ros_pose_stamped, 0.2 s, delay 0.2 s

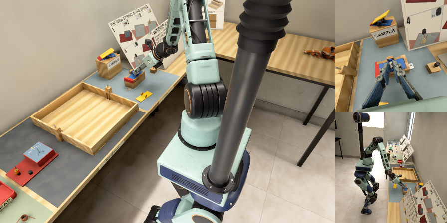R 535 -348 80, 71 2 -70, 1 -100 -2, 15. Base. Camera -118 492 732, 36 -65 -67, -87 -48 0
pose: {position: {x: 0.5349, y: -0.3475, z: 0.0803}, orientation: {x: -0.922, y: 0.000, z: -0.388, w: 0.011}}
gripper: {position: 0.0147}
base: {forward: 0.0000, left: 0.0000, turn_left: 0.000}

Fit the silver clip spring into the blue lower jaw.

pose: {position: {x: 0.5350, y: -0.3475, z: 0.0801}, orientation: {x: -0.922, y: 0.000, z: -0.388, w: 0.011}}
gripper: {position: 0.0297}
base: {forward: 0.0000, left: 0.0001, turn_left: 0.000}
